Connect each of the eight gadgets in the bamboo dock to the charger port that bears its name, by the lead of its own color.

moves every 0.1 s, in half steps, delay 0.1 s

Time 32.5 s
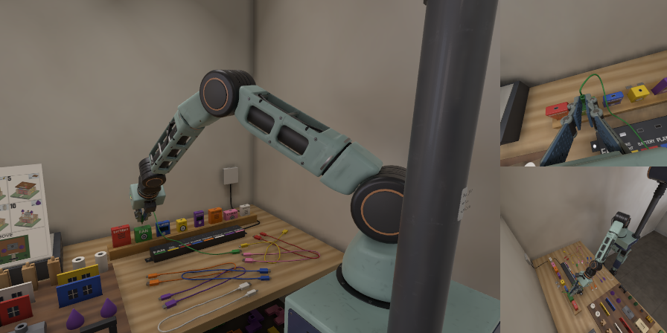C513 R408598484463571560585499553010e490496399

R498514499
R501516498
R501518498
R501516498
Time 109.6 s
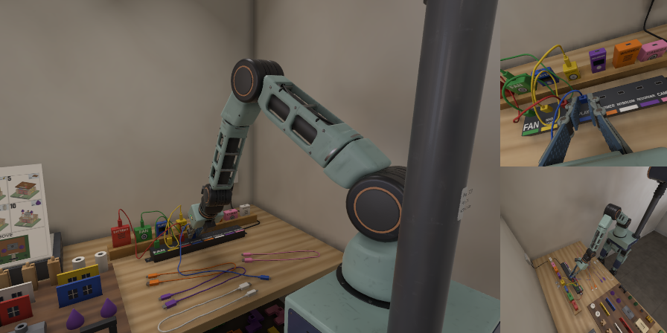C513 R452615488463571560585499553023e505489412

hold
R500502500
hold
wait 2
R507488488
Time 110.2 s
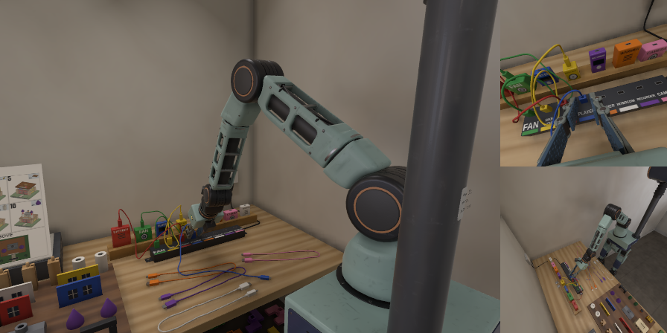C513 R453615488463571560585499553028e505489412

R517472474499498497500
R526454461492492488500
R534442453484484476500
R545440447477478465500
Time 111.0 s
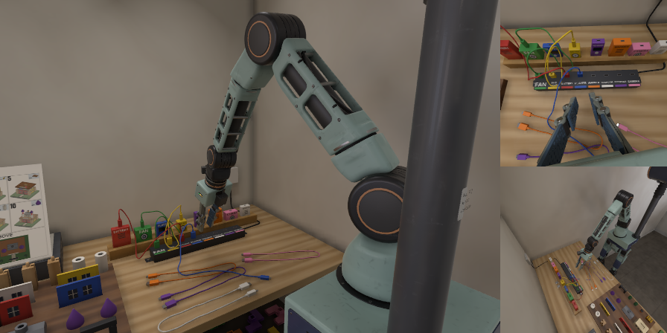C513 R469597469481593533566487574028e515468393

R573482436467470452500
R575492437469472453500
R575502435470470451500
R574516435468470451500
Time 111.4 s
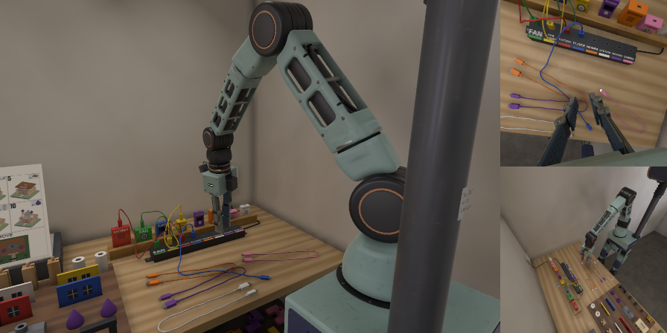C513 R485593455509599510544487589028e514468392

R569526439469472453500
R556536451473474459500
R539542466478480470500
R523538481485488479500
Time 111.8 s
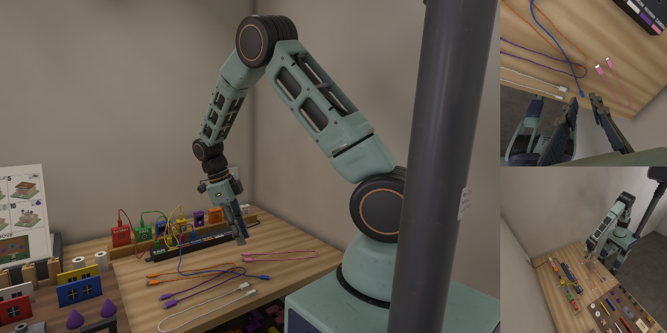C513 R498599444539592495522496597028e506475395

R514528493492494488500
R506516496
R503508499
hold
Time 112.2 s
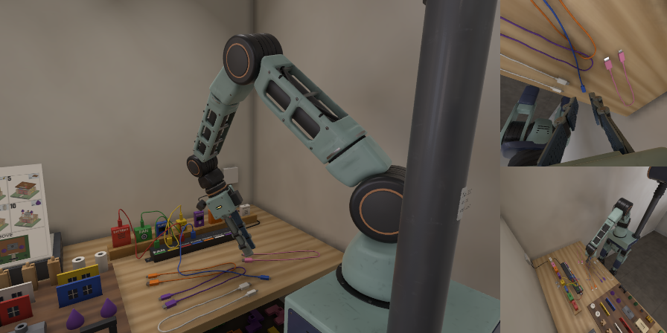C513 R501604442546588492518500598028e502479397

hold
hold
R510514497497500490500
R521530496497500481500e461542506
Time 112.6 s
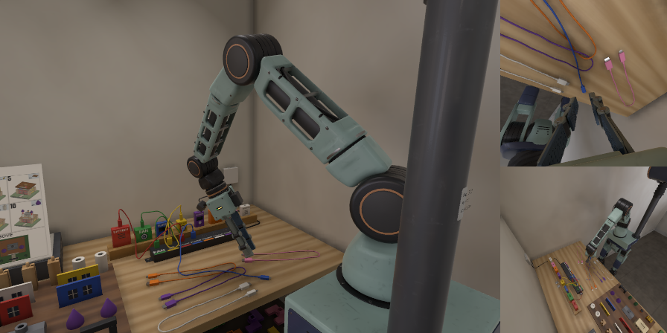C513 R501605442548587491518500598028e501481398

R525544497495500474500
R527548496496500473500
R523550496496498473500
R517548496497498475500
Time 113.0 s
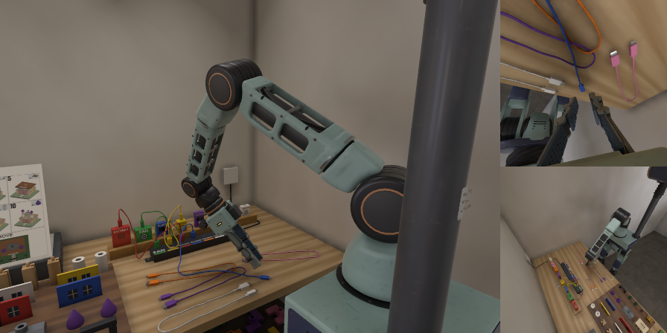C513 R507615441565575488518500598028e491495401

R512544498498500484500
R509538499
R506526500
R503514499
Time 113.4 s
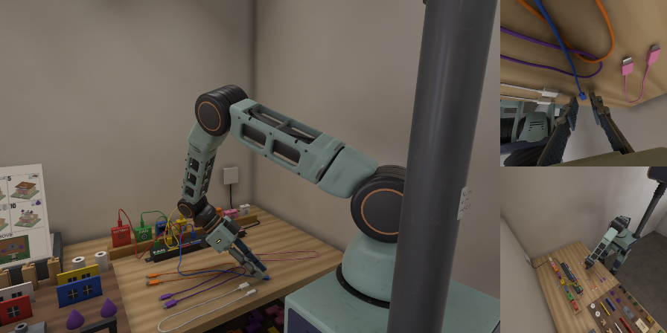C513 R509623441570570487518500598028e487504403

R500508500
hold
R500504500500500500490
R500504500500500500490
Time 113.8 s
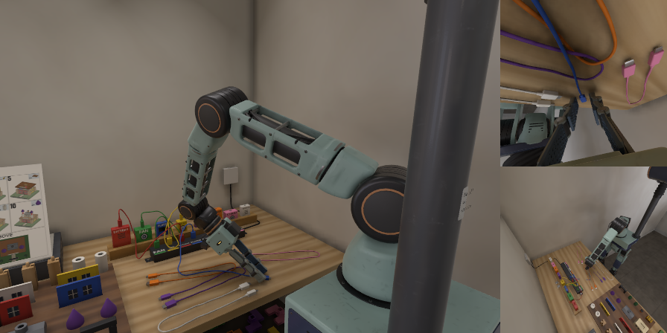C513 R509624441570570487518500598028e487505403

R500504500500500500490
R500504500501500503481
hold
hold
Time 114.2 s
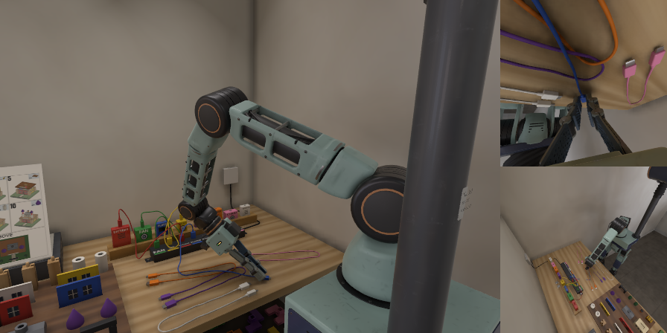C513 R509624441570571487518500598013e487505403

R500502500500500500500
hold
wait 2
R495482502503502503500
R487460506505504509500
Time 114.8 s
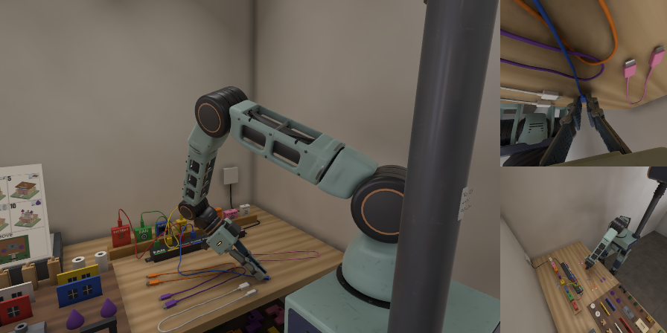C513 R509624441570571487518500598012e487503402

R470438510511508515500
R451426515515510521500
R431420522517512526500
R416418527519514529500
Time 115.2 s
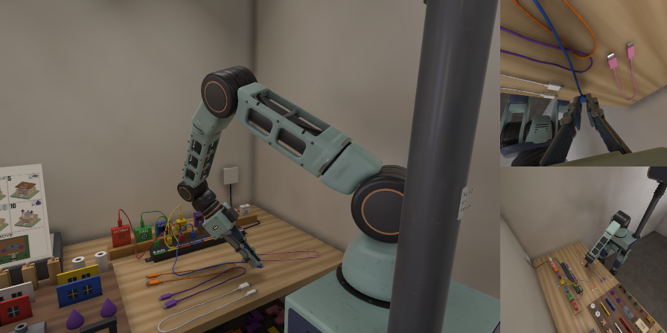C513 R501610443559580491524494597012e494489398

R410422531520516532500
R405426533522516532500
R403428537522516532500
R403432537522516532500
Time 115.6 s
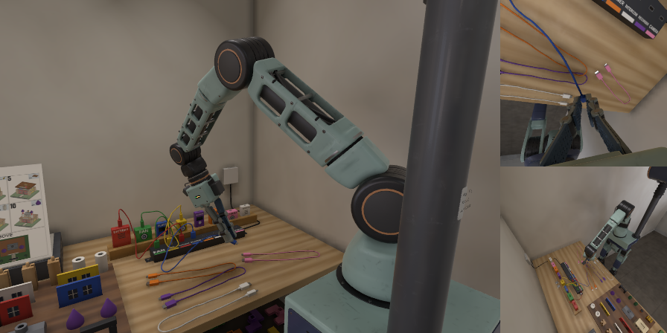C513 R481593450538593499538486592012e500479393

R405434539523516535500
R404436546525516536500
R406440551525516536500e506488485
R403444558525516536500
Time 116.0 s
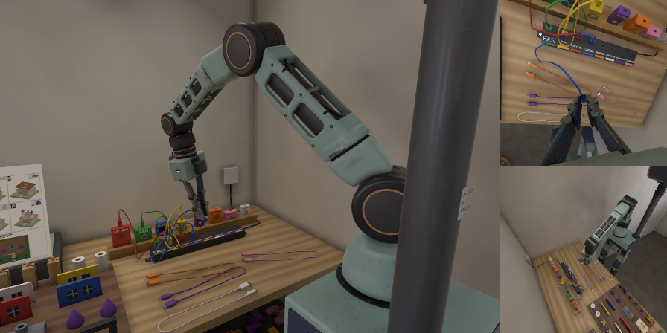C513 R462581458517598510551482584012e503475391

R405452565525518536500
R408462573525518536500
R411478583526516538500
R417496590526516538500
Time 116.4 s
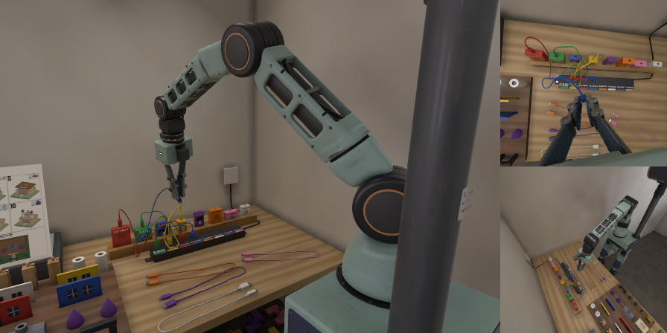C513 R442570472494596527566483574012e502476391

R427524591526518536500
R437552587525518536500
R455584568525516536500
R476602544523514533500
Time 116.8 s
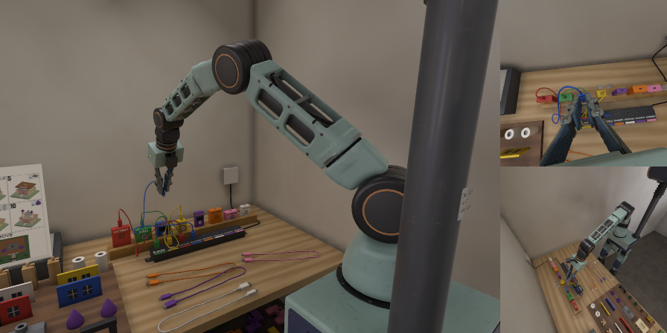C513 R425574491475585545578491562012e496484396

R494596515520512525500
R507574494513508516500
R510550487507504509500
R511530489
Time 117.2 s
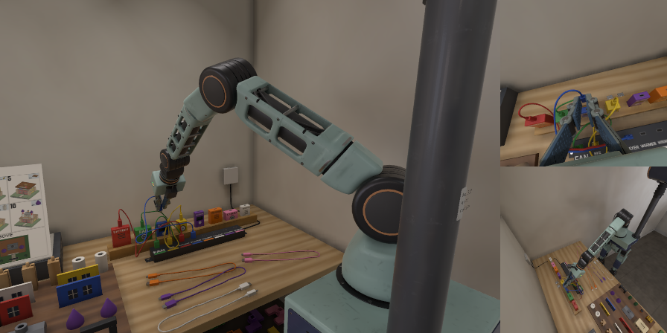C513 R422592496464572559584498554012e490492396

R507516492
R502508494
R501502498
hold
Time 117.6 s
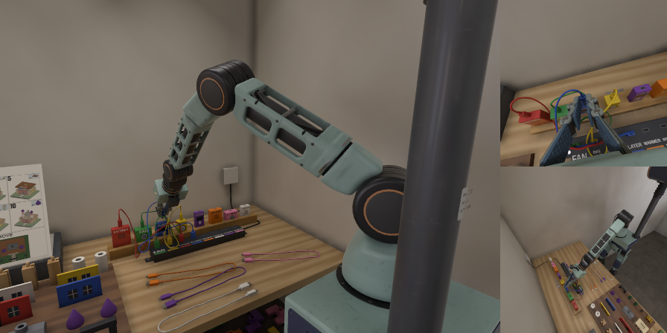C513 R424596494463571560585499553012e489493395

hold
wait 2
R500508500
R500516500
R500518500
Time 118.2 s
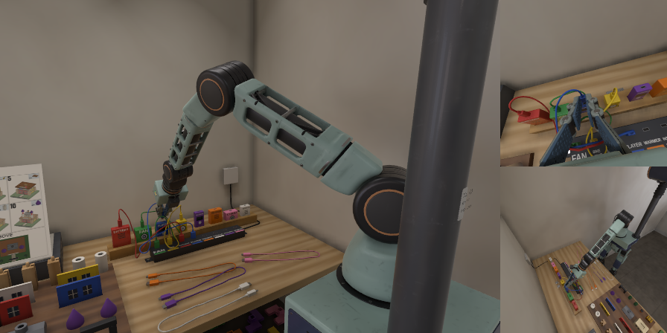C513 R424598494463571560585499553012e489493395

R500514500
R501516498
R501524496
R502532494
